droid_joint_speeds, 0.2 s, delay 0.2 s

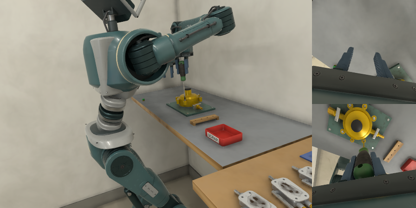R joints 107 9 -90 99 -73 91 -121, 363 39 212, -1 -2 -100, 52 -85 2, 33. L joints 90 65 -88 88 90 -92 53, 483 402 135, 0 0 -100, 50 -87 0, 50. Torso joints 403. Base. Camera -234 -866 380, 41 87 -29, 88 -45 -11

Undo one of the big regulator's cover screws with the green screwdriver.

[-0.02, 0.01, 0.02, 0.02, -0.04, 0.00, -0.26, 1.00, 0.00, 0.00, 0.00, -0.01, 0.00, 0.00, 0.00, 0.54, 0.000, 0.000, 0.000, 0.00]
